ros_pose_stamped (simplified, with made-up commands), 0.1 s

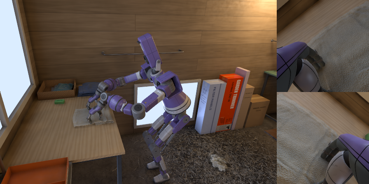R 625 -113 19, -5 0 -100, 100 -3 -5, 60, tips 15 9 124, 21 84 125, 4 84 125, -13 85 122. L 631 76 19, -5 0 -100, -100 3 5, 60, tips 15 -9 124, 21 -84 125, 4 -84 125, -13 -84 122. Base. Camera 705 1400 837, -28 -87 -40, -95 30 2
right_pose: {position: {x: 0.6246, y: -0.1130, z: 0.0192}, orientation: {x: -0.716, y: -0.698, z: 0.019, w: 0.019}}
right_gripper: {position: 0.0600}
right_thumb: {thumb_x: 0.0148, thumb_y: 0.0091, thumb_z: 0.1242}
right_index: {index_x: 0.0209, index_y: 0.0840, index_z: 0.1252}
right_middle: {middle_x: 0.0040, middle_y: 0.0843, middle_z: 0.1252}
right_ring: {ring_x: -0.0127, ring_y: 0.0847, ring_z: 0.1216}
left_pose: {position: {x: 0.6312, y: 0.0755, z: 0.0193}, orientation: {x: 0.696, y: -0.717, z: -0.018, w: 0.020}}
left_gripper: {position: 0.0598}
left_thumb: {thumb_x: 0.0148, thumb_y: -0.0094, thumb_z: 0.1242}
left_index: {index_x: 0.0212, index_y: -0.0842, index_z: 0.1253}
left_middle: {middle_x: 0.0037, middle_y: -0.0842, middle_z: 0.1252}
left_ring: {ring_x: -0.0127, ring_y: -0.0845, ring_z: 0.1217}
base: {forward: 0.0000, left: 0.0000, turn_left: 0.000}

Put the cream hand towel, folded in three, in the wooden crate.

right_pose: {position: {x: 0.6246, y: -0.1131, z: 0.0180}, orientation: {x: -0.716, y: -0.698, z: 0.020, w: 0.019}}
right_gripper: {position: 0.0580}
right_thumb: {thumb_x: 0.0148, thumb_y: 0.0122, thumb_z: 0.1242}
right_index: {index_x: 0.0209, index_y: 0.0816, index_z: 0.1252}
right_middle: {middle_x: 0.0040, middle_y: 0.0819, middle_z: 0.1252}
right_ring: {ring_x: -0.0126, ring_y: 0.0823, ring_z: 0.1216}
left_pose: {position: {x: 0.6311, y: 0.0756, z: 0.0175}, orientation: {x: 0.696, y: -0.717, z: -0.019, w: 0.021}}
left_gripper: {position: 0.0579}
left_thumb: {thumb_x: 0.0148, thumb_y: -0.0128, thumb_z: 0.1242}
left_index: {index_x: 0.0211, index_y: -0.0818, index_z: 0.1253}
left_middle: {middle_x: 0.0037, middle_y: -0.0819, middle_z: 0.1253}
left_ring: {ring_x: -0.0126, ring_y: -0.0821, ring_z: 0.1217}
base: {forward: 0.0000, left: -0.0001, turn_left: 0.000}
